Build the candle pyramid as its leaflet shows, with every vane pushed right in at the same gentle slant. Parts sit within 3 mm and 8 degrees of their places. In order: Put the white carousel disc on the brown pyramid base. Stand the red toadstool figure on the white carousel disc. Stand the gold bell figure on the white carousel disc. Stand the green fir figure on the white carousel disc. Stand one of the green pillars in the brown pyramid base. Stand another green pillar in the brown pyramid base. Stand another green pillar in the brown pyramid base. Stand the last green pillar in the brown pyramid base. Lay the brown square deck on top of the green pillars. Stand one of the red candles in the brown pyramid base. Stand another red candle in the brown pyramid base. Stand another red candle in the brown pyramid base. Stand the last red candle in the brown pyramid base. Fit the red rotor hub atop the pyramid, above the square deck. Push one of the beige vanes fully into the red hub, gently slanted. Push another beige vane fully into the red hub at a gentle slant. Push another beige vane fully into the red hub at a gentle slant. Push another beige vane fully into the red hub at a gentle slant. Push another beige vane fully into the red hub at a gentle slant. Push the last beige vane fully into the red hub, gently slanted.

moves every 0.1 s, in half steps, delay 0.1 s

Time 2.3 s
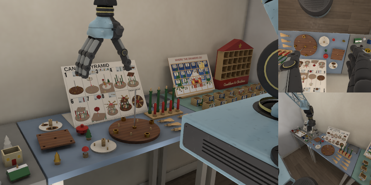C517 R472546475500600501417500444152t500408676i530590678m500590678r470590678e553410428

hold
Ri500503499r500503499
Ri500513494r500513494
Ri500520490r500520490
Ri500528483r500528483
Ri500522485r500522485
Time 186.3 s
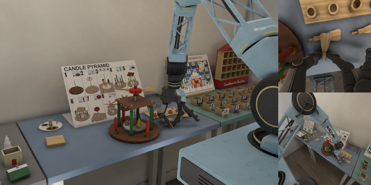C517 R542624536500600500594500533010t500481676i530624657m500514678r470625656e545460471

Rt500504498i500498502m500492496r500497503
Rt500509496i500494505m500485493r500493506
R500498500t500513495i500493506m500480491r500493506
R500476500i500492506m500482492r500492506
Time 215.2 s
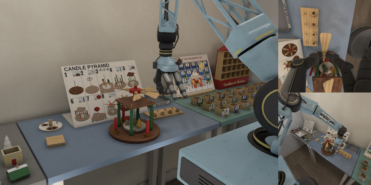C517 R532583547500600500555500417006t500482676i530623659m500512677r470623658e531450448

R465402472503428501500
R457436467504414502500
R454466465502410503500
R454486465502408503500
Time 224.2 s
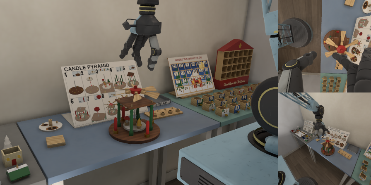C517 R509543493499600500444499583050t500462676i530622659m500536678r470625657e572422410

hold
hold
hold
hold
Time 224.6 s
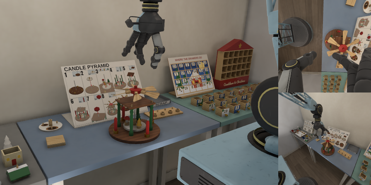C517 R510542492500600500444499583050t500462676i530622659m500536678r470625657e572422409

hold
hold
hold
hold
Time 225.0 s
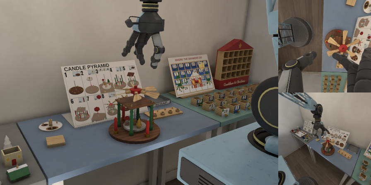C517 R510542492500600500444500583050t500462676i530622659m500536678r470625657e572422409

hold
hold
hold
hold
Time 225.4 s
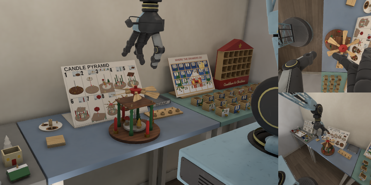C517 R510542492500600500444500583050t500462676i530622659m500536678r470625657e572422409

done
